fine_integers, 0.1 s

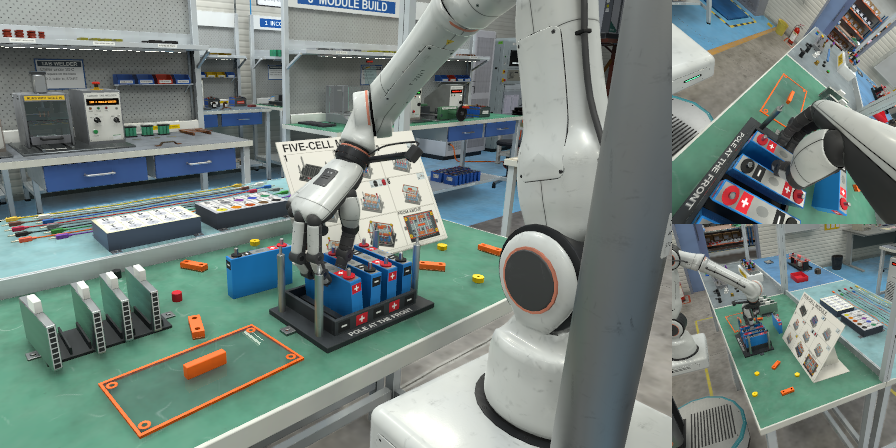R 468 41 94, 1 -8 -100, -8 99 -8, 19, tips 22 47 176, 33 88 178, 9 88 177, -14 61 79, -31 59 72. Base. Camera -211 521 438, 77 -56 -30, -58 -81 1
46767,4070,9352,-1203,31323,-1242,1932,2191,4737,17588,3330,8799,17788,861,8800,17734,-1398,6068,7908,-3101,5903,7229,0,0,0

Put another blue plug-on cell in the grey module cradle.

46722,4388,9490,-1228,31294,-1265,2041,2199,4685,17576,3371,8876,17787,864,8886,17726,-1417,6105,7852,-3041,5898,7240,-11,-12,1
